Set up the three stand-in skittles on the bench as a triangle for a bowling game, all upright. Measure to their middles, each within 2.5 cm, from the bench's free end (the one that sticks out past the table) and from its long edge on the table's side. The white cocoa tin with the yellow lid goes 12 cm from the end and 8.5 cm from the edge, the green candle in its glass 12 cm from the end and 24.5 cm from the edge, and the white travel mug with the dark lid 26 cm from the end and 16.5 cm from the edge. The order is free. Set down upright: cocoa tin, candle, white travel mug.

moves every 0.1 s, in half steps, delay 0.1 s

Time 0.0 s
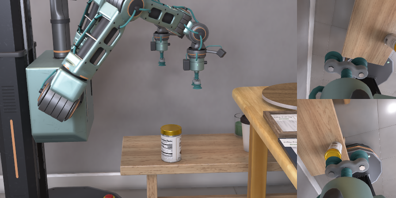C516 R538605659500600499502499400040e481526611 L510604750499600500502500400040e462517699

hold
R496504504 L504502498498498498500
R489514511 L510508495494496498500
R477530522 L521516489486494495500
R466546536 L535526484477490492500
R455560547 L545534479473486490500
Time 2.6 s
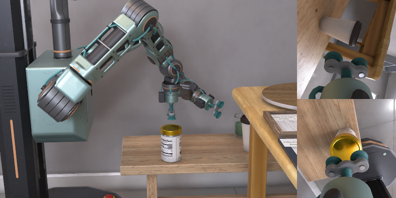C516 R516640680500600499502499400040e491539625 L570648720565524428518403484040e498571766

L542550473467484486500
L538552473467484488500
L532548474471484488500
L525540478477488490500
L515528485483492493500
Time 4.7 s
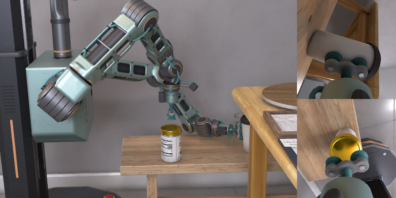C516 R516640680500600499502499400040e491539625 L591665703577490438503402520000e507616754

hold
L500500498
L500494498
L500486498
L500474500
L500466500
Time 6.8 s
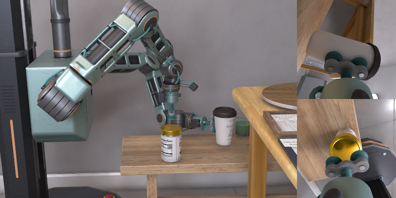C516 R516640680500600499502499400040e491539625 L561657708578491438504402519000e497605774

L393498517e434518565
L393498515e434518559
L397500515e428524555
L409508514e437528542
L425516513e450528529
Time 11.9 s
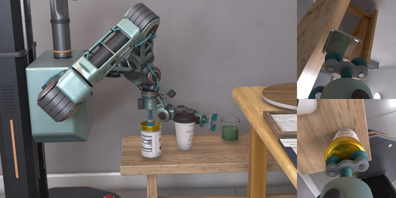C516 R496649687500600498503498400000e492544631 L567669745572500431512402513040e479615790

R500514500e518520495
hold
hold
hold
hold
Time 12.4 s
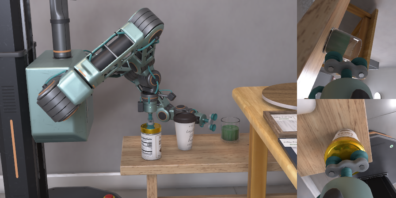C516 R496651687500600499503499400000e495548630 L566669745572500431512402513040e479615789

R500508500500500500530 L505506490500500500460
R500506500 L512510477
R500502500 L522512466
R500500500 L527512462
R500492500 L526506468
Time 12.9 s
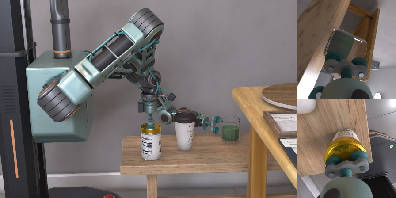C516 R496651687500600499503499400040e495548630 L570671739572500431512402513000e482617787

R500484500 L519502479
R500472500 L513500487
R500458500 L511500489
R500436500 L508498493
R500420500
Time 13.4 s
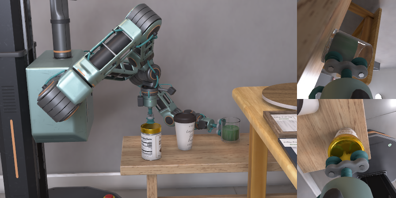C516 R496644687500600499503499400040e493544628 L574671735572500431512402513000e486619783

R500418500
R500426500
R500448498 L500494498
R500468498500500502500 L500486498
R500486500 L500474500
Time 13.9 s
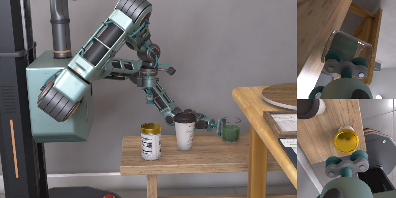C516 R496626687500600499503499400040e486534622 L574671734572502431513402512000e486618783

R500496500 L500464500
L500466498
L500474498498500496500
L500484500498500494500
hold
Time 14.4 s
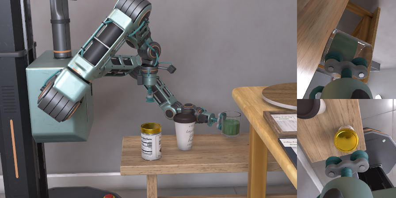C516 R496625687499600499502499400040e485533622 L574664734572501431513402512000e485612785

hold
hold
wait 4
L488496503
L472496508
L447496516498500496500
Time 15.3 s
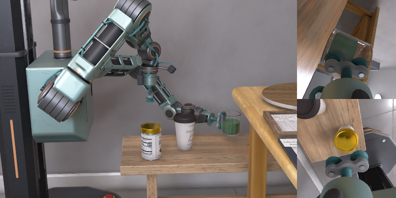C516 R497625687499600499502499400040e485533622 L574664735572501431512402512000e484612786

L427498523
L412498528
L404498527
L397498523
L395498519
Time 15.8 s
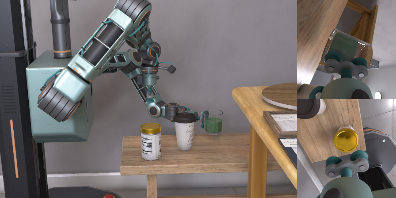C516 R496625687499600499502499400040e485533622 L554664741573500431512401512000e472608796

L395496513
L394498507
L394498501
L393498495
L393496487
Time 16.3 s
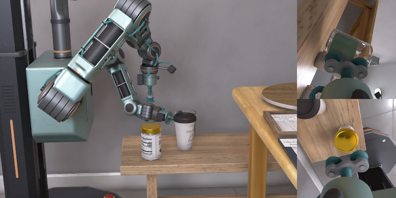C516 R496625687499600499502499400040e486533622 L526664744573500431512401512000e452604805

L394494481
L396494473498502498500
L399496465
L411502464
L432514469
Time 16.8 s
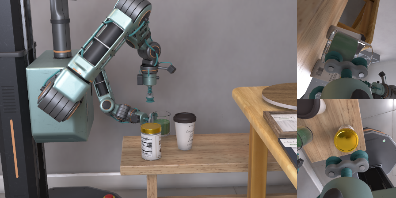C516 R496625687499600499502499400040e486533622 L498664738573500431512401512000e427605809

L459526481
L481532491
L494526496
L498518496
L500508498
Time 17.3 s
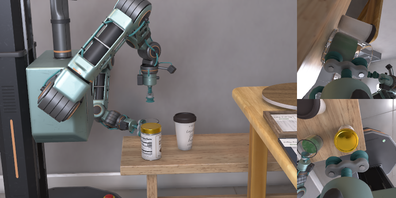C516 R496625687499600499502499400040e485533622 L488670734572500431512402512000e442609807

hold
hold
L500504498502500502530
hold
L500502500
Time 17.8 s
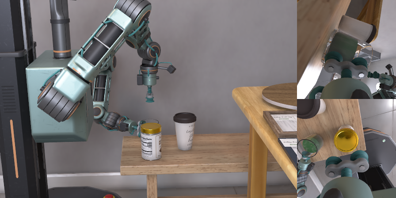C516 R496625687499600499502499400040e486533622 L488671734572500431512402513000e444610806

L498502500
L494500502
L489498509
L481494519
L472488528e419476514
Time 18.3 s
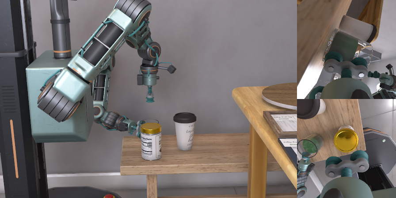C516 R496625687499600499502499400040e485533622 L487671735572500431512401512040e442609807

L468482530e350474510
L470476526e323478496
L470474526500502500500e357476486
L468468530
L466460534
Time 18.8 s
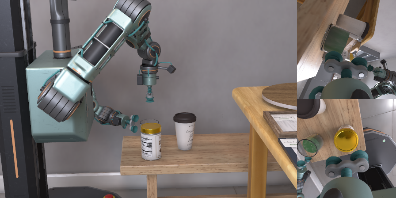C516 R496625687499600499502499400040e485533622 L479666742572500431512401512040e408603807

L468456532
L476466524
L487480513
L494492506
L498498502
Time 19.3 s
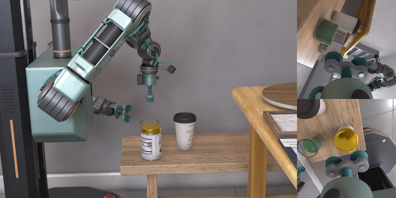C516 R496625687499600499502499400040e486533622 L472657749572501431512401512040e391593802

hold
hold
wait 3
L502502500
hold
L500500500
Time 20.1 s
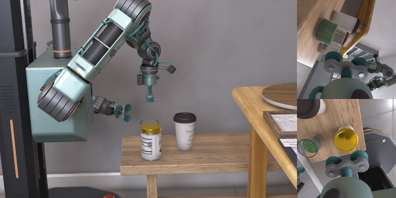C516 R496625687499600499502499400040e486533622 L472657749572500431512401512040e391593802

hold
hold
hold
hold
hold
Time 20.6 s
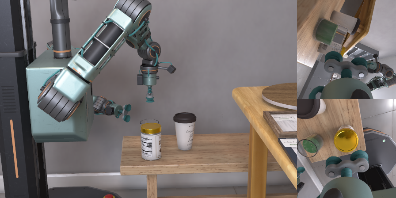C516 R496625687499600499502499400040e486533622 L472657749572500431512401512040e391593802

hold
hold
hold
hold
hold
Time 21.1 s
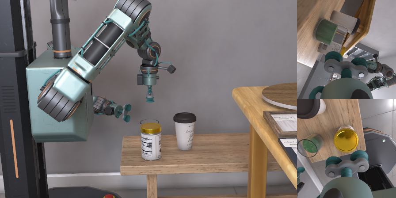C516 R496625687499600499502499400040e486533622 L472657749572500431512401512040e391593802

done
